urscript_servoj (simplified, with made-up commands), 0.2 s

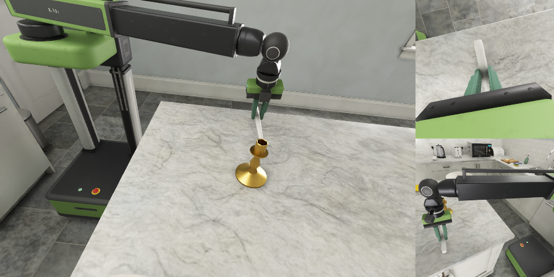R joints -73 374 13 -89 73, 254 879 972, -21 9 -97, 1 100 9, 19. Torso joints 721. Camera 880 700 1352, -77 0 -64, -6 99 9
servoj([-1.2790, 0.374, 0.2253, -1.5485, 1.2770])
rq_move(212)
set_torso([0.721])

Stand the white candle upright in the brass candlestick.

servoj([-1.2878, 0.358, 0.1855, -1.5281, 1.2817])
rq_move(255)
